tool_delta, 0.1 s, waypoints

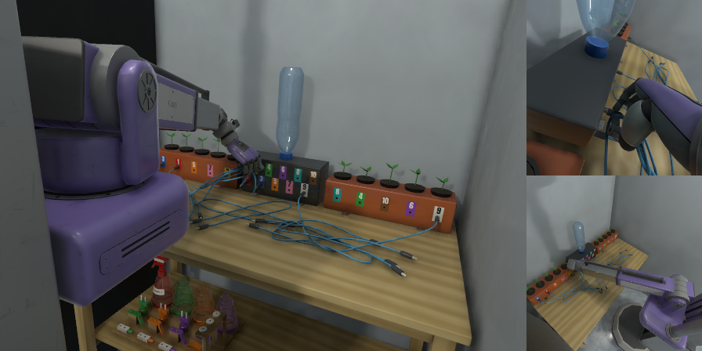R -22 364 1183, 13 95 28, 85 3 -52, 0, tips 14 37 105, 19 56 104, 7 33 70, -8 28 64, -17 31 56. Base. Camera 444, 1 30 96, 100 -5 0

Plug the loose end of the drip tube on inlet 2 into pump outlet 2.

R501500501500500500500t508526477i506477479m500500500r500500499l501500501 B500500500
